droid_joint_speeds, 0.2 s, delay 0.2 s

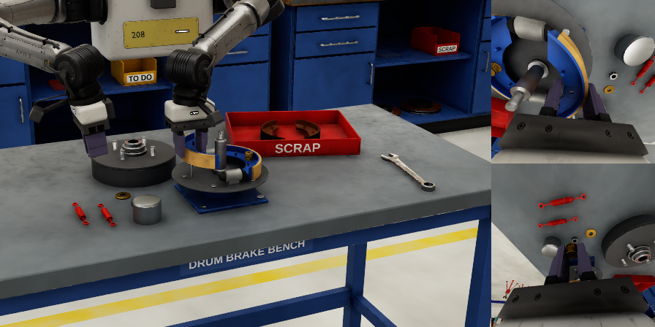R joints 94 50 -102 88 100 -76 -54, 579 -305 139, 0 14 -99, -100 0 0, 17. L joints 98 -12 -120 51 117 -72 55, 600 -110 118, 0 0 -100, -1 -100 0, 36. Torso joints 310. Base. Camera 2049 -641 682, -85 39 -36, 41 91 1

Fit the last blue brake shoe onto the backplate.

[0.00, 0.00, 0.00, 0.00, 0.00, 0.00, 0.00, 1.00, -0.04, 0.00, -0.01, 0.00, -0.03, 0.03, 0.01, 1.00, 0.000, 0.000, 0.000, 0.00]
